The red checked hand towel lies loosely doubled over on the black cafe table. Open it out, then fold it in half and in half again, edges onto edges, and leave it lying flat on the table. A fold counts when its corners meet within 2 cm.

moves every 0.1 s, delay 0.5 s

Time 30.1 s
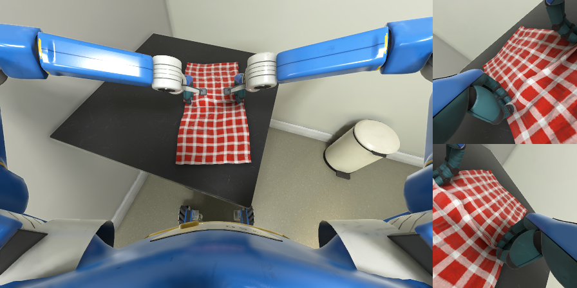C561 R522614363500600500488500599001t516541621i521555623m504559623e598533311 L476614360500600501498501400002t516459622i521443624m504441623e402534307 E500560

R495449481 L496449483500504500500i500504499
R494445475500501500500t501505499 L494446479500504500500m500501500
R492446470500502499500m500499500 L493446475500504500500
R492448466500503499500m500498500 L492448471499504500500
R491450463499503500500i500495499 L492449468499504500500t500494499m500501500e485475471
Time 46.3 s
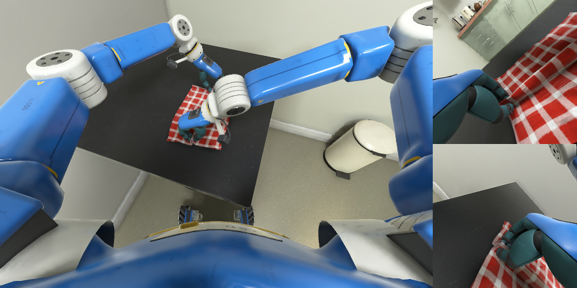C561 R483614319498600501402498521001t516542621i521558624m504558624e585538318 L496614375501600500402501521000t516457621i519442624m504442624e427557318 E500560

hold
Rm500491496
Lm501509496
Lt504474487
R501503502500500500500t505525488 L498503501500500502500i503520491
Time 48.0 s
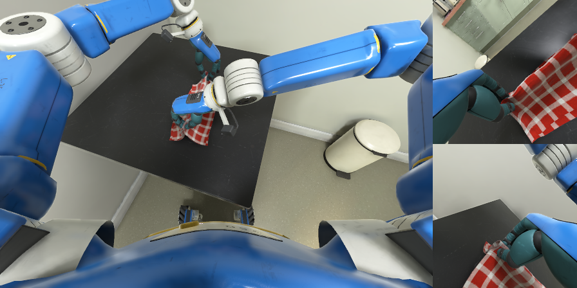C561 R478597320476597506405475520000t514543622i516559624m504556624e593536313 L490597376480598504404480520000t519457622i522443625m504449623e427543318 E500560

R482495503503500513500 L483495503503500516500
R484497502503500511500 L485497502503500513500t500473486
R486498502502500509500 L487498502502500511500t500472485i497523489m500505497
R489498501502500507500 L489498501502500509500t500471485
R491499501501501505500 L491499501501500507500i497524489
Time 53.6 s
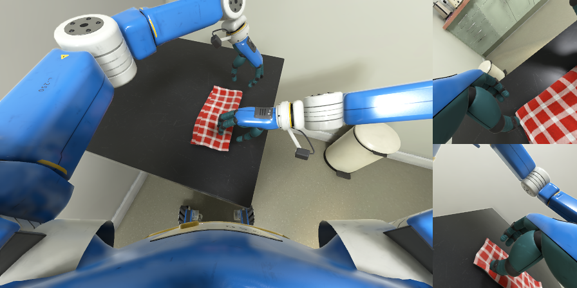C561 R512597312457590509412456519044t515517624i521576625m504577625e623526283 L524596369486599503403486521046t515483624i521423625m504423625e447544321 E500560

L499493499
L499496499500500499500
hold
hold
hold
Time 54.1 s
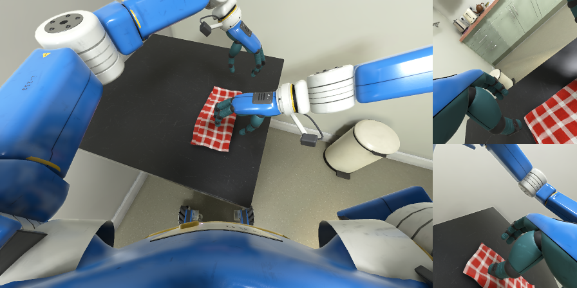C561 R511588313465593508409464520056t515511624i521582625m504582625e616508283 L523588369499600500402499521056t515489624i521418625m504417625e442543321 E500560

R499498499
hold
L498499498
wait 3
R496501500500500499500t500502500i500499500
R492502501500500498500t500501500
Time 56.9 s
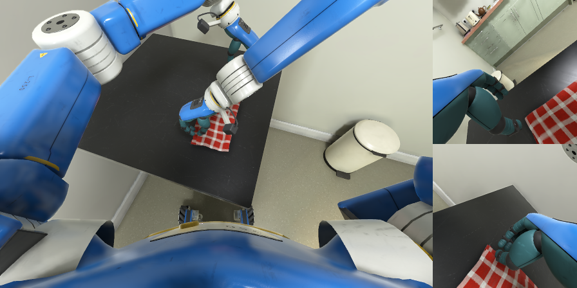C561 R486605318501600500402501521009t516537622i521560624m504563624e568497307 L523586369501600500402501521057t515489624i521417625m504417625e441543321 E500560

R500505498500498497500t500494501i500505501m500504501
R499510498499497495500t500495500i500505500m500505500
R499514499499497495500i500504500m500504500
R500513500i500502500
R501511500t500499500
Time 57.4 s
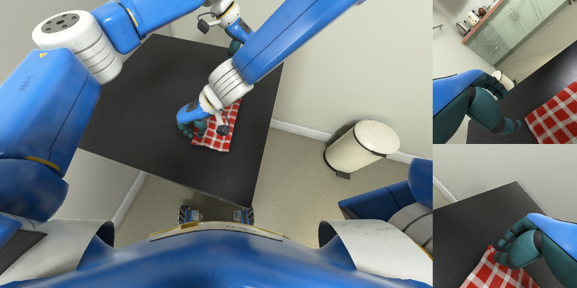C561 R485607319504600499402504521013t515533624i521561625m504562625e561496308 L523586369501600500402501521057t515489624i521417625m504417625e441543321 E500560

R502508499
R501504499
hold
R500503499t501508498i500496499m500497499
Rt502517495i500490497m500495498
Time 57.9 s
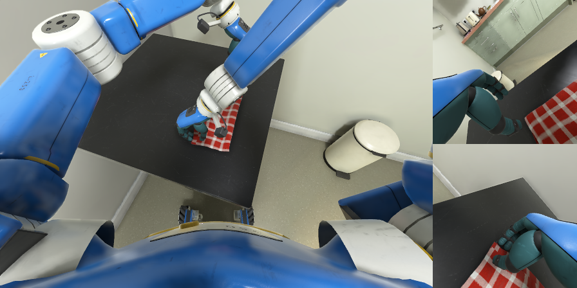C561 R485613319510600498402510518023t515528624i521566625m504566625e553496308 L523586369501600500402501521057t515489624i521417625m504417625e442543321 E500560

R499503499t503527490i499483494m500491496
Rt503529488i499482493m500491496
R498501499m500492497
R498500500i500485494
Rt503520491i500484494m501492498
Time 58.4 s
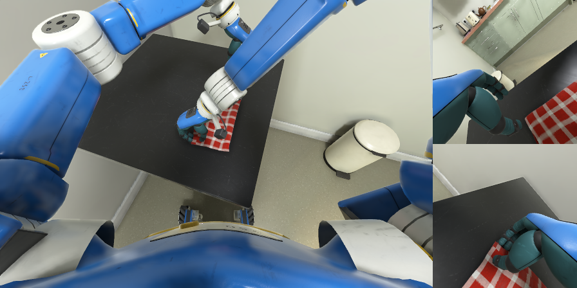C561 R484614319509600498402509518020t515530624i521564625m504565625e554498310 L523586369501600500402501521057t515489624i521417625m504417625e441543321 E500560

Rt502519491
R500498499t502517493i499485495
R500494499t501514495i498487496m500494498
R500488498t500510497i498490497m500495499
R500483498t499506498i498492497m500496499
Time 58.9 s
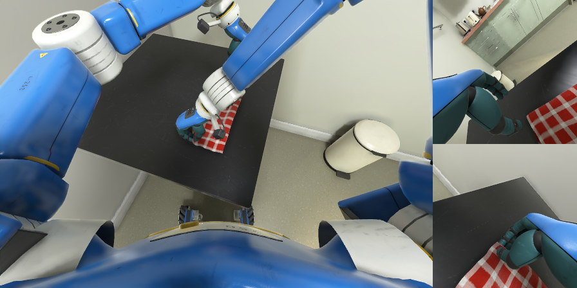C561 R484614319509600498402510518001t517543620i521558623m504560623e553498309 L523586369501600500402501521057t515489624i521417625m504417625e441543321 E500560

R500482498t499503500i499494499m500497500
R500485499t499501500i500496499m500498500
R500491499t499499500i500497499m500499500
Rt500499500i500498499
R500498499t500499501i500499500
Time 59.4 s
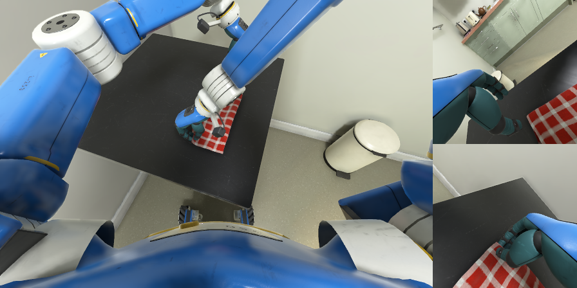C561 R484611319509600498402510518001t517542622i521558625m504558624e551496307 L523586369501600500402501521057t515489624i521417625m504417625e441543320 E500560

Rt500499501
Rt500499501i500500501
Rt500499500
hold
Rm500500501
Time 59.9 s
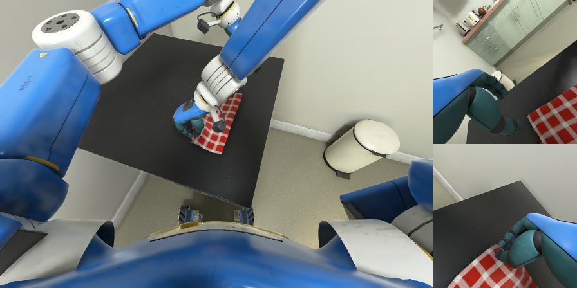C561 R484607319510600498402510518003t516539623i521557624m504558625e548489302 L523586369501600500402501521057t515489624i521417625m504417625e441543321 E500560

Rt500495501i500503500m500503501
hold
R500500498
R501500497501501503500
R502500497501503505500
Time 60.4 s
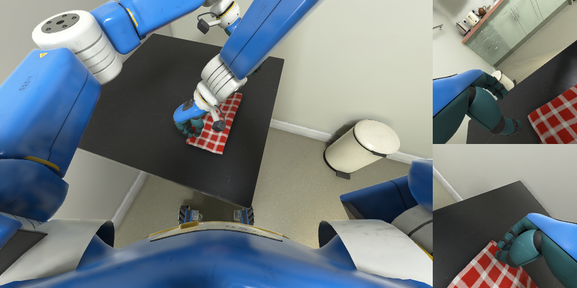C561 R484606319510600498402510518005t515537624i521557626m504557624e547489302 L523586369501600500402501521057t515489624i521417625m504417625e441543321 E500560

R505499497502505508500
R506499497502506510500
R507499496503507513500
R507499496504508515500
R507499495506509516500
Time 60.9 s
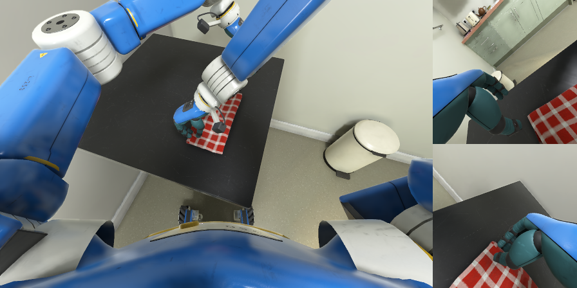C561 R484607318508600499402508518012t515533625i521560626m504560625e550490303 L523586369501600500402501521057t515489624i521417625m504417625e442543321 E500560

R507499494506510516500
R507499493507510517500e548573487
R506500494507509516500e543577481 Le502500501
R505500494506508514500e537582474
R503500494505506511500e529585468
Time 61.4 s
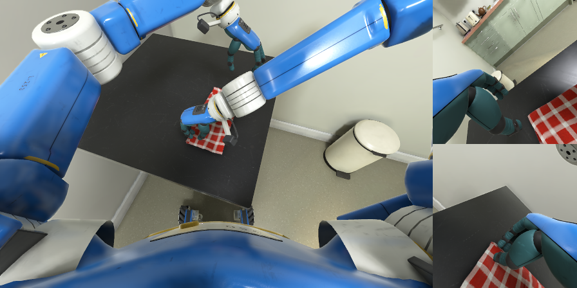C561 R485607317489599503405488529012t515533625i521560626m504560625e581515313 L523586369501600500402501521057t515489624i521417625m504417625e441543321 E500560

R502500495505506510500e522592458
R502501495506506510500e514599445
R503501495506506510500e504600433
R504501495506507510500e492596422
R504501495506507510500e481587415
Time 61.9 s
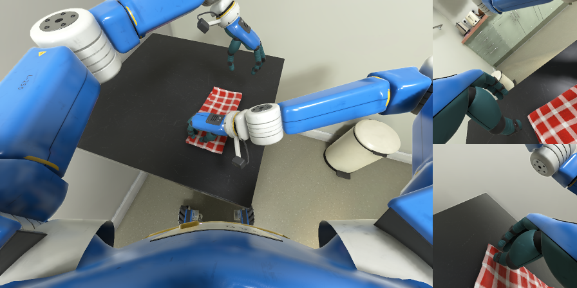C561 R487606315466593516417462540012t515533625i521560626m504560625e604549307 L523586369501600500402501521057t515489624i521417625m504417625e441543321 E500560

R504501496507507510500e473571415
R503501496506506509500e471552424
R502501496505506507500e474534440
R501500497504504505500e480521457
R501500498503503503500
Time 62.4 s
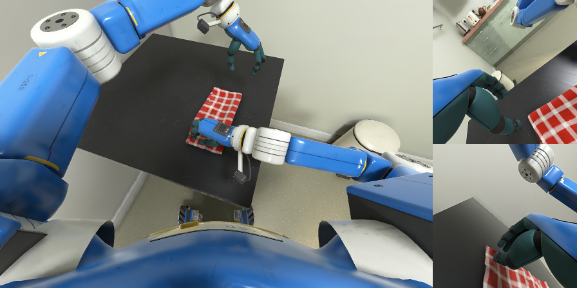C561 R489606314454584528428446544012t515533625i521560626m504560625e609594280 L522586369500600500402501521057t515489624i521417625m504417625e441543321 E500560

hold
R500500499501501501500
hold
hold
R499498499
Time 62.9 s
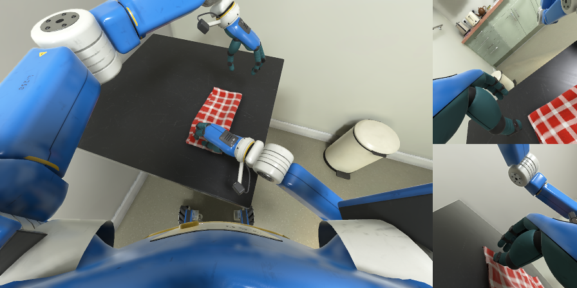C561 R490607313447575539440434545012t515533625i521560626m504560625e598617248 L523586369501600500402501521057t515489624i521417625m504417625e441543321 E500560

hold
L498499499500499500500
R501499499500499499500 L495499496500496500500
R503498498499499499500t500501500 L491500493500493500500t500499500i500501500m500501500
R505498498499498498500 L487502490500490500500
R506498498498498498500i500499500m500499500 L483503488500488500500t500497500
R508498499498497497500 L479503486500485500500t500494500i500504500m500502500
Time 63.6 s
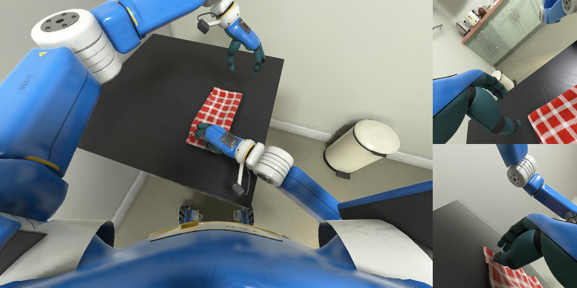C561 R490607313447574541441433545012t515533625i521560626m504560625e597618244 L523586369501600500402501521057t515489624i521417625m504417625e441543321 E500560

R509498499498497497500t500501500e515489511 L477503484500483500500t500498500i500501500m500501500
R510498499498496496500m500499500e516487512 L475504482500481500500t500493499i500505500m500503499
R510499498498496496500t500502500i500499500m500499500e517486511 L475505481500480500500t499500500i500501500m500501500
R510498499498496496500 L475505481500480500500t500501500m500502500
R510498499498496497500i500498500m500499500 L475506481499480500500t500501500i500501500m500500501
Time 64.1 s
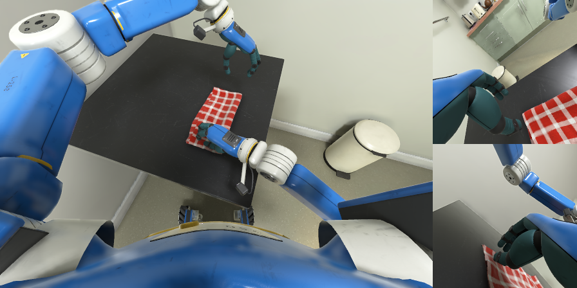C561 R492607313447576538439435544011t515534625i521560626m504560625e600616247 L518587366500600500400500509055t515488624i521418625m504418625e431543320 E500560

R510498499498496497500e514486508 L476506481499480500500t500501500i500501500m500502500
R510499498498496497500t500501500m500499500e511488505 L477506481500480500500t500499500m500501500
R510499498498496496500m500499500 L478506480500480500500t500494500i500504500m500502500
R510499499498496496500i500499500m500498500 L477506479500480500500t500499500i500501500m500501500
R509499499498496496500m500499500 L478507479499480500500t501491499i500506499m500504499
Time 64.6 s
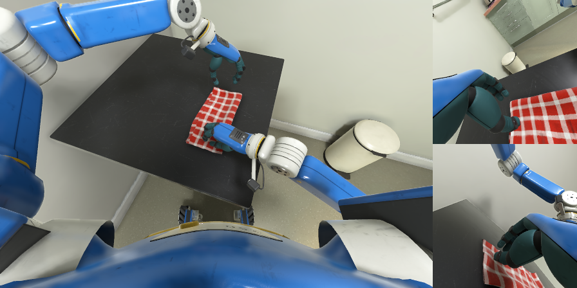C561 R497607313450580533432440543008t515535625i521559626m504559625e608610252 L507590358500600500402500478048t515483624i521422625m504420625e413539313 E500560

R509500499497496496500t499501500m500499500e516477513 L479508480499480500500t500501500i500500501m500501500
R509500499498496496500e517474514 L480508480499480500500t500494500i500504500m500502500
R509500499498497496500t500501500i500499500m500499500e516473514 L481508480500480500500t500502501i500499501m500500501
R509500499498497496500t500501500e515473513 L482509479500480500500t500495499i500504499m500502499
R508500499498496496500t500506500i500494500m500495500e514472513 L482509479500480500500t500501500i501500500m500501500
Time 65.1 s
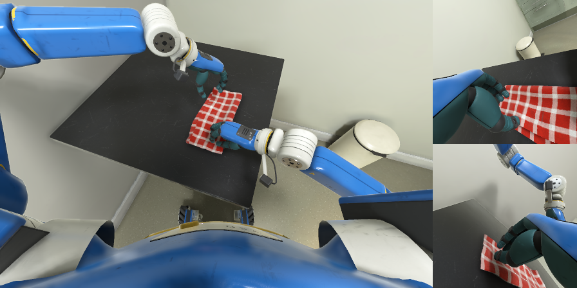C561 R502607312452584527426445540006t516536625i521557626m504557625e615602256 L496593349500600500415500448043t515481624i521424625m504422625e400533305 E500560

R508501499498496496500m500495500e513470514 L482510478500479500500t500496500i500503500m500502500
R508501499498496496500t500503499i500497499m500499499e512469514 L484510478500480500500t500502500i500499500
R508501499498496496500t501512496i500491497m500495498e511468514 L485510479499480500500t500494499i500504499m500502499
R507500499498496496500t502522490i499485493m500493496e509469513 L487509480499482500500t500501500i500501500m500501500
R506500499499497497500t501514495i499490496m500495498e507471512 L489509481500483500500t500496500i500503500m500502500
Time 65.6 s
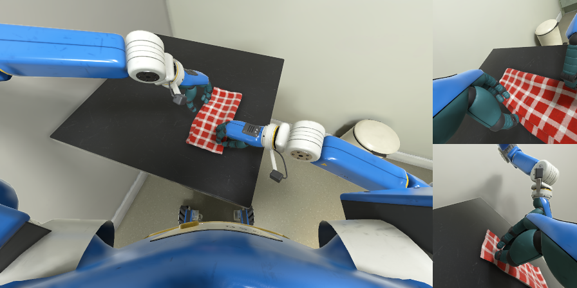C561 R507607312457588521421452537003t515537625i521556626m504556625e622591262 L487598340500600500436500423037t515478624i521427625m504424625e392533298 E500560

R505500499499497497500t501504499i499497499m500499500e505475510 L494508483501488501500t500503501i500498501m500500501e502518502
R504501500t501501499i500498499m500500501e503482508 L503507486501494501500t500495500i500503500m500502500e503551502
Rt501502499e502486506 L505504490501497501500t500503500i500499500m500502500e503585494
R501500500500499499500i500497499 L496503493500494500500t500502500m500503500e504607479
R501499499 L493500496501493500500i500499500e518619467
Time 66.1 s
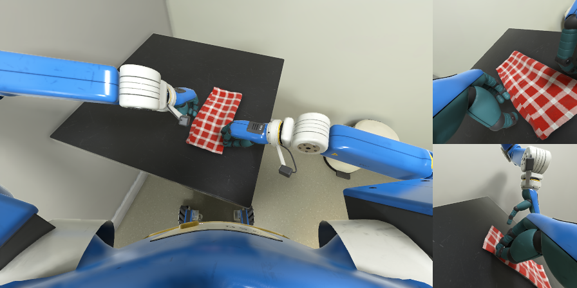C561 R511608312461591515415458533000t515544624i522551626m504550624e627576268 L479603330501600500465500406031t516474623i521430625m504427625e388537295 E500560

R502499498499499498500e501491505 L490502495500492500500e539625455
Re501491504 L492503495499494500500e540594461
R501499500 L493503497e523546477
L497500499500499501500e507511494
hold
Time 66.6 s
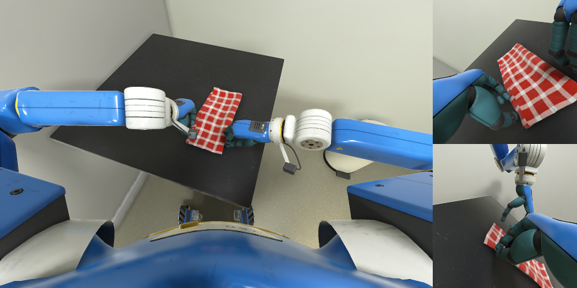C561 R513609312464592513413461531000t514543624i522552625m504550625e629568271 L479606324500600501477501403030t515475624i521430625m504429625e389564293 E500560

hold
hold
hold
L501498500
hold
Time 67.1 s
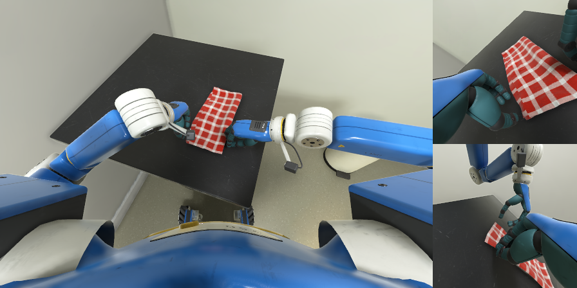C561 R513609312465593512412463531000t514543624i522552626m504550625e629565273 L475607323500600500486500401031t515476624i521430625m504430625e401600280 E500560

hold
L500499499
hold
hold
R498504499 L502504501
R497509499e497505503 L504510502
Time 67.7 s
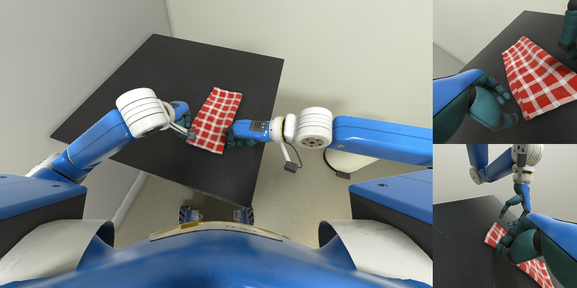C561 R513609312465593512412463531000t514543624i522552626m504550625e629565273 L476607323500600500486500401031t515476624i521430625m504430625e401600280 E500560

R495511499e497505505 L505514502
R495509500e497503506 L504513502
R494505500e496503507 L502510501
R495501500e498500506 L501508500
R497500500t501508497i500494498m500498499 L501504499
Rt503520491i499486493m501494496 L502502499
Rt505531483i497478488m501490494 L504502498
